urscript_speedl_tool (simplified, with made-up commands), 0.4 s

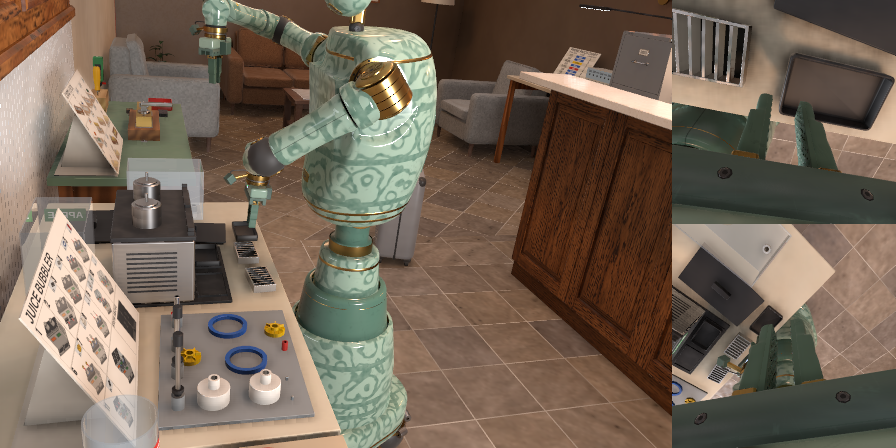R -334 331 1846, 0 100 0, 34 0 94, 14. L -180 697 1639, -8 100 -3, -27 0 96, 22. Base. Camera 762, 4 38 92, 99 -10 0

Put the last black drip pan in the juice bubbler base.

right: speedl(in_tool([0.000, 0.000, 0.000, 0.00, 0.00, 0.00]), a=5)
right: rq_move(223)
left: speedl(in_tool([-0.001, 0.003, 0.063, 0.00, 0.00, 0.00]), a=5)
left: rq_move(203)
set_base([0.000, 0.000, 0.000])
